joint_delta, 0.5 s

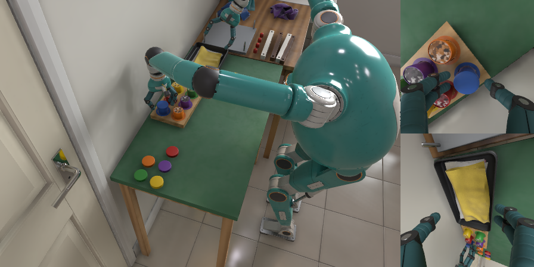R joints 110 98 -85 118 97 -49 -131, 533 -271 137, 40 32 -86, -92 14 -38, 100, tips 0 -59 146, 12 58 147, -12 57 147. L joints 125 45 -109 63 -61 72 81, 634 148 67, -2 -3 -100, 71 70 -3, 62, tips 0 40 145, 12 -38 146, -12 -39 146. Torso joints 389. Base. Camera 181 1010 1009, 21 -62 -76, -94 -33 1

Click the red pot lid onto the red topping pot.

R500500500500500500501501t500500500i500500500m500500500 L535558502562499520509501t500500501i500499500m500499500 B500500500
